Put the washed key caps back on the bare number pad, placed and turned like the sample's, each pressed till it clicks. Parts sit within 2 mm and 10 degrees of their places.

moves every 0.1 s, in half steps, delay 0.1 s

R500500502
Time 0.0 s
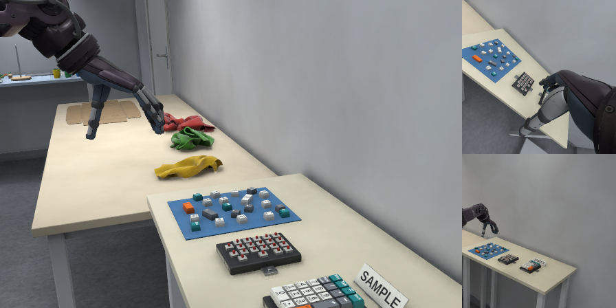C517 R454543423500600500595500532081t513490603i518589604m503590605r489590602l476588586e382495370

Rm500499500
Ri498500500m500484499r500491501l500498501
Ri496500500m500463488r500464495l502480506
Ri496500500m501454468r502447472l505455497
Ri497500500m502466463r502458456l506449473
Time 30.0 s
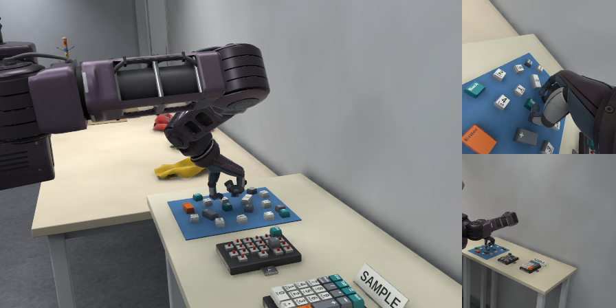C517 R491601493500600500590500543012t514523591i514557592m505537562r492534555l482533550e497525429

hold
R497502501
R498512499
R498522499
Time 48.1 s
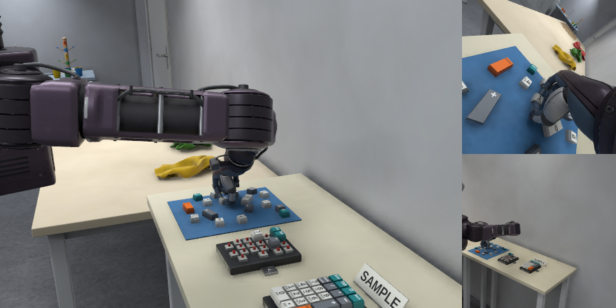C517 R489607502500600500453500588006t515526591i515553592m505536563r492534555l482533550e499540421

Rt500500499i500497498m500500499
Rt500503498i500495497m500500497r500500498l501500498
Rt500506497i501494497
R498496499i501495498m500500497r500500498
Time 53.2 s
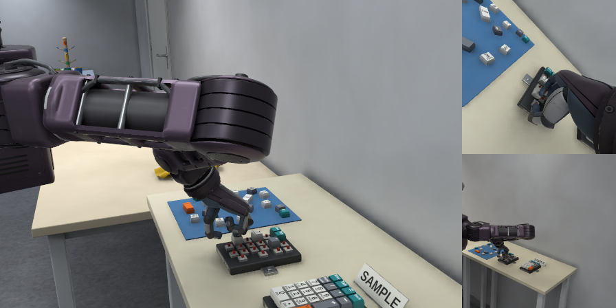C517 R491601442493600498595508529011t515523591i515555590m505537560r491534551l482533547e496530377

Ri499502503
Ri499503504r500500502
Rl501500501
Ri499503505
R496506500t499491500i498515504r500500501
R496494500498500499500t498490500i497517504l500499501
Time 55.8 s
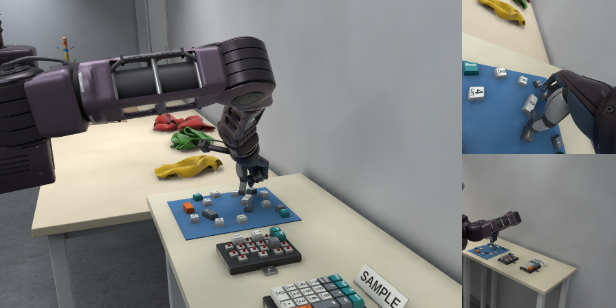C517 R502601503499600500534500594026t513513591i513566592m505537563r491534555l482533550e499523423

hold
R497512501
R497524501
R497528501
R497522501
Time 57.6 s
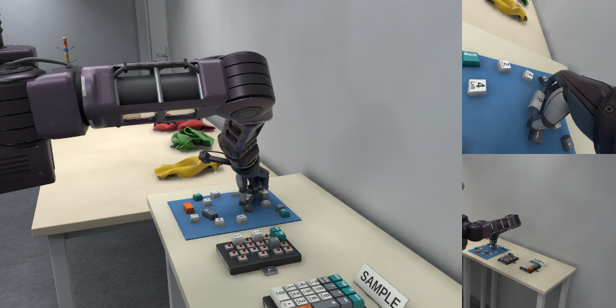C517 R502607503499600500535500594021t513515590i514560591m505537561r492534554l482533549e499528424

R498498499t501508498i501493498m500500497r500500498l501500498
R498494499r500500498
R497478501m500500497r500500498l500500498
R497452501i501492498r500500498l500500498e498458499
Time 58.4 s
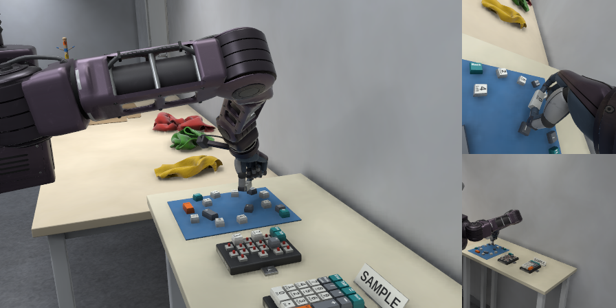C517 R502597499500600500531500595020t514516591i514561592m505537555r492534549l482533544e499520421

R483496407500472500500m500501498r500501499l500501499e509510395
R480498395500468500500e502510387
R477500387500466500500e493512378
R475500383499464502500e483524371
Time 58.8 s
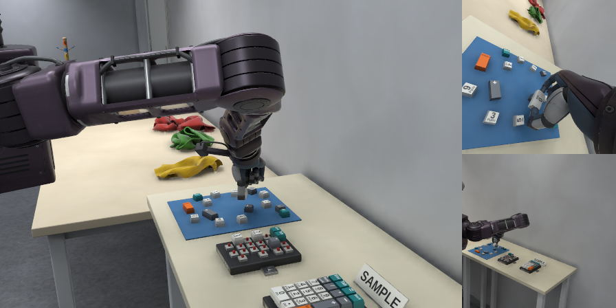C517 R499596481500600500513500599020t514516591i514561592m505538553r492534548l482534543e500520402

R476500381499462502500r500501499l500501499e472526371
R476500381497462501500
R478502389498464499500
R479504401498468499500
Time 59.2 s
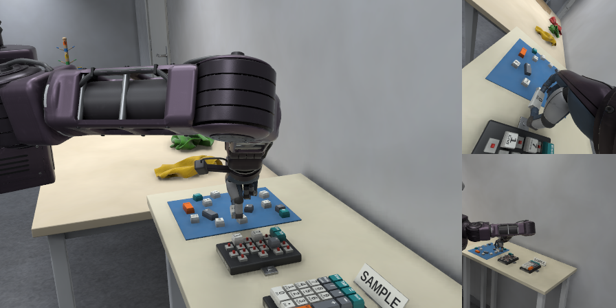C517 R495596458500600500489500599020t514516591i514561592m505538552r492535547l482535543e496524378

R483506416499474502500
R485506435499480502500
R492506458499486502500
R496508480
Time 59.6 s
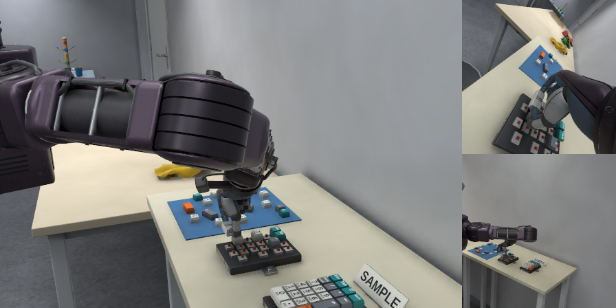C517 R492597443500600501473499596020t514516591i514561592m505538552r492535547l482535542e488528363

R498508495
hold
hold
hold
R499512502
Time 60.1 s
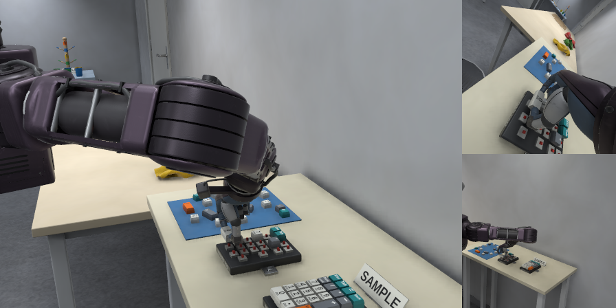C517 R492598441500600500471500596020t514516591i514561592m505538552r492535547l482535542e487528361

R501524503t500505498i501494498r499501499
R499526502t500504498r499501500
R499516502t500503499i501495499m500500501l500500501
Rm500500502r500500501l501499501
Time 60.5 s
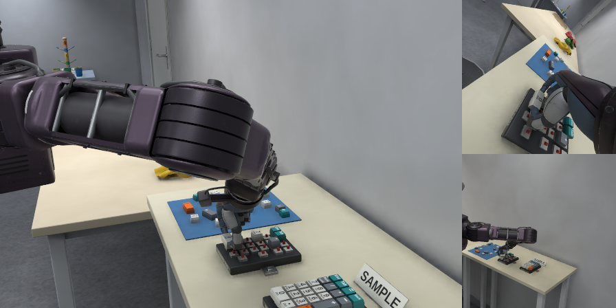C517 R492602441500600500471500596020t514516591i514561592m505538552r491536547l482535542e487530362

R497502501t500502499i500496499l500499501
Rt500501500i500499500m500500499l500500499
Rt500499500i500501500r500500499
Rt500496500i500503500
Rt499496500i500504500
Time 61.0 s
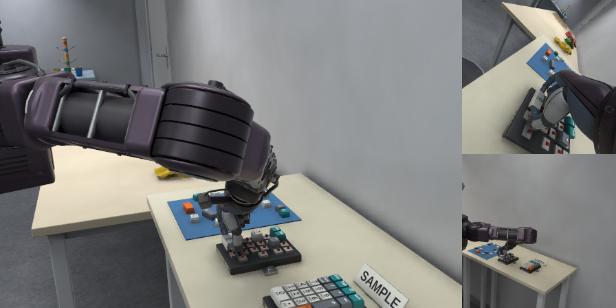C517 R492602441500600500471500596022t514516591i514562592m505538553r491536547l481535542e488530362

Rt500497500
Rt499498500l500500501
hold
R500498500498498499500
R503486495495500497500t500499500
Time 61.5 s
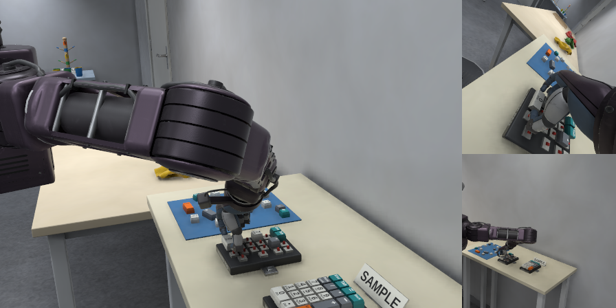C517 R492602441500600500471500596027t513512591i514566592m505538552r491536547l481535543e488530362

R506476487491500496500
R510478476488500497500t500501500i499501500m500499504r500498502l501499503
R511492468488500497500t500501500m500498506r500498505
R508508475m500499506r500499505l500500503
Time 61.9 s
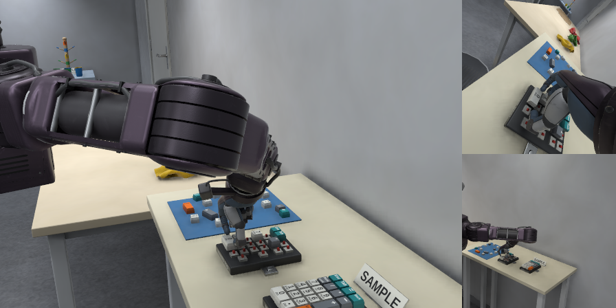C517 R493599438502600494471506595027t513512591i513567592m505537555r491535548l481534545e487528361

R503516488m500500505r500500503l501499503
R499520497i500499500r500500502
R499522497r500500502l501499502
Ri500499502
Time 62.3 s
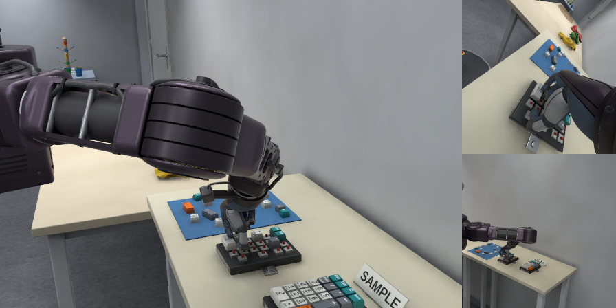C517 R494600436503600493471507595026t513513591i513566589m505536561r492534553l482533548e486529359

Rr500500501l500500501
R500516496i499500505
hold
Ri499500506
R500508496t502510500i501490504m500500502r500500501l500500501
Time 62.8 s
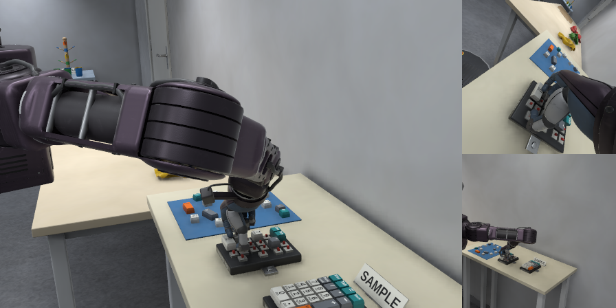C517 R494600436503600494471507595026t513513591i514566589m505536561r492534554l482533549e486529359

R501496494499500502500t501502499i500499502m500500501
R498490504504498502500t500501499i500498501m500500498r500500499l500500499
R497484525508496502500t500500499i499500500r500500498l501500498
R491484556508492502500i500499500m500500497r500500497
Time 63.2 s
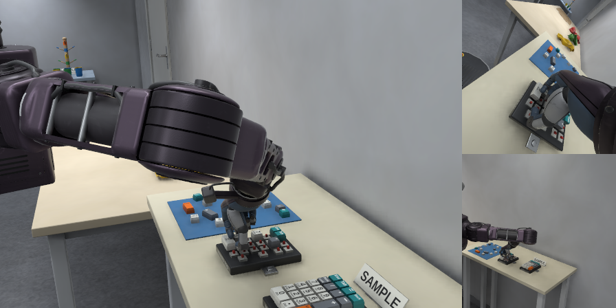C517 R494599436501600496470505595021t514516590i514563591m505536561r492534554l482533549e485529358

R487490581507490504500m500500498l500500498
R485498599505488503500t500504501i500496501m500500503r500500503l500500502
R481500611502488501500r500500503
R481500622500486500500i500495500
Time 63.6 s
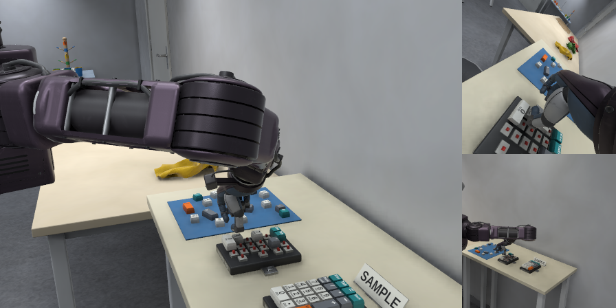C517 R492598452500600500464500593016t514519590i514560592m505536560r492534554l482533549e492529368

R479498630500486500500t500502500e541496629
R479498634503486499500t500500499i500497499m500500499e532502631
R479500634501484498500t500501500i500499500m499500500e520504632
R479500630501484498500t500500499i500498499e508512629
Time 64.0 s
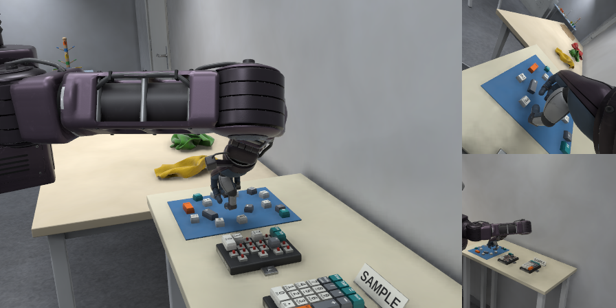C517 R489598477500600500455500589012t514522590i514556591m505536562r492534555l482533550e500528393

R480500624501486498500t501501500i500501500m500500501
R481502616503488499500
R482506605502488501500i500501501
R484510588500490500500
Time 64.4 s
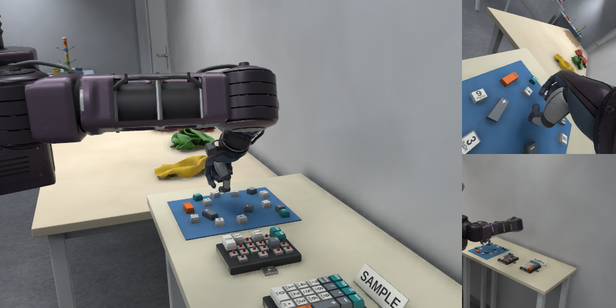C517 R485598500500600500446500584011t515523590i514557591m505536562r492534555l482533550e500532417

R488512565501492498500e480518568
R491512545501494498500
R494510526
R496508513
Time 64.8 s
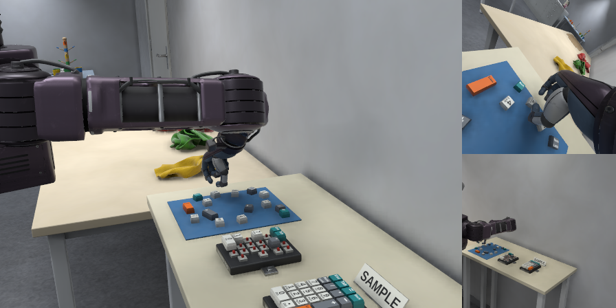C517 R483600512500600500442500581011t515523590i514557592m505536562r492534555l482533550e496536431

R499504506
R499502502
hold
hold
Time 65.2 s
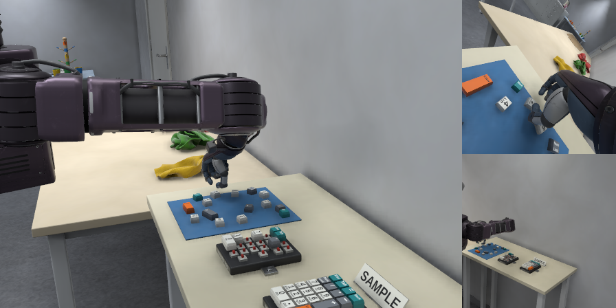C517 R483601513500600500442500581011t515523590i514557592m505536562r492534555l482533550e495538433

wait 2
R497510501
R497522501
R496528500
R497524501
